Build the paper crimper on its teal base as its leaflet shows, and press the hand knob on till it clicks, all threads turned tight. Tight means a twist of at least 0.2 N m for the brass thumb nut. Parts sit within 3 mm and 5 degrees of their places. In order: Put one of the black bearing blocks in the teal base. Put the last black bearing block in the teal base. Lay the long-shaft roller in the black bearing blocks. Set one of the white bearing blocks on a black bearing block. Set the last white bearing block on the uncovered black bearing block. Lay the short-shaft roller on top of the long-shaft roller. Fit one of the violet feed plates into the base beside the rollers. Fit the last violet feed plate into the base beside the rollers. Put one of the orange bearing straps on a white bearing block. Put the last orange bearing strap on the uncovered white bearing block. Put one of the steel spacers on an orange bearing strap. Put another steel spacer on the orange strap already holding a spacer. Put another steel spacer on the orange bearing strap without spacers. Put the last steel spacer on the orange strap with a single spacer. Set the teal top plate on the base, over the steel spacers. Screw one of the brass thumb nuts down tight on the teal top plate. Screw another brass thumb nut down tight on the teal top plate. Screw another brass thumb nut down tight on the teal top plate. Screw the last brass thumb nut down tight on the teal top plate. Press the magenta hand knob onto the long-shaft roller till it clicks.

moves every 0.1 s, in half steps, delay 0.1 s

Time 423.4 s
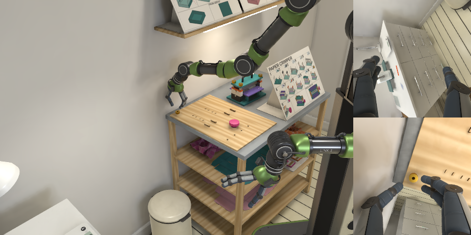C533 R487737657499600500592501461037t500472645i512526646m488526647e572657603 L542719463424564499564576501126t500575645i512426647m488426647e659666465

R503542497t500501500
R504536498
R503522500
R504510498
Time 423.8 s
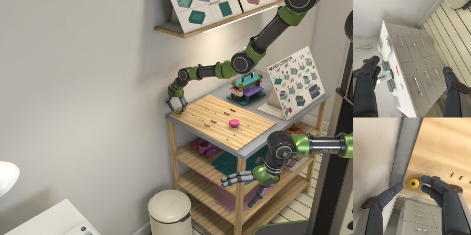C533 R487745657500600500592500461037t500472645i512526646m488526647e569654605 L542719463424565499565576501126t500575645i512426647m488426647e659666465

hold
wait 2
R501498498
Rt500508500i500492500m500491500
R501498498500498500500t500502500i500499500m500498500
